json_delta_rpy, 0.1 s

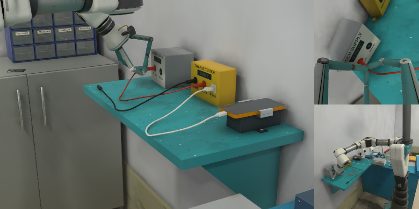R 587 308 32, 66 3 -75, -75 -4 -66, 0, tips 0 -3 163, 7 4 168, -7 4 168. Camera 190 -1012 375, 29 91 -31, 95 -31 -1

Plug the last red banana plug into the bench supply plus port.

{"arm": {"position": {"x": -2.0, "y": -0.9, "z": 0.8}}}
